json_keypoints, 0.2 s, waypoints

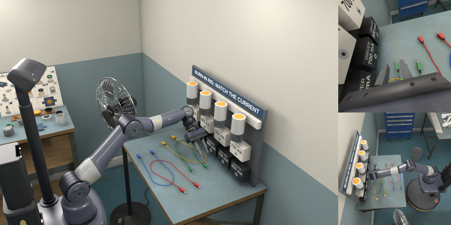R 707 -47 963, 10 -71 -70, -99 -14 1, 32. Base. Camera -15 -1159 1901, 38 80 -47, 90 -43 -1
{"arm": {"points": [695.3, 37.6, 1047.2, 732.4, -43.8, 963.1, 681.4, -51.1, 963.4]}, "base": [0.0, 0.0, 0.000]}

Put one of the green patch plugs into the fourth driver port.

{"arm": {"points": [695.5, 33.1, 1033.3, 733.0, -47.8, 949.0, 682.0, -55.1, 949.1]}, "base": [0.0, 0.2, 0.000]}
